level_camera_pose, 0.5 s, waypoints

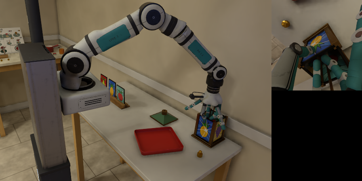R 391 582 969, 0 100 0, 80 0 60, 22, tips 0 -19 146, 111 -36 131, 11 15 147, -11 15 146, -113 -36 129. Base. Camera 1591, 2 42 91, 100 -4 0
R598646492500600500580500560022t500500500i500500500m500500500r500500500l500500500 B500500500

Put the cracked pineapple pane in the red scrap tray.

R598648492500600500580500560008t500508500i502500498m496494500r504494500l499500500
